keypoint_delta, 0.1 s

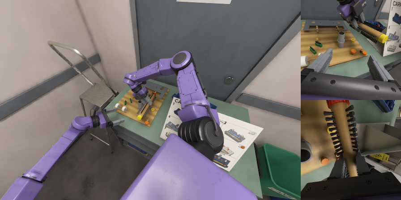R -14 556 449, 55 78 -32, 76 -62 -20, 29. L -204 551 352, 75 38 54, 59 0 -81, 94. Base. Head -49 49. Camera 708, 0 75 66, 100 0 0

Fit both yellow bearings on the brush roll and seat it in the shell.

R509509516517464453472497465 L500500500 B500500500
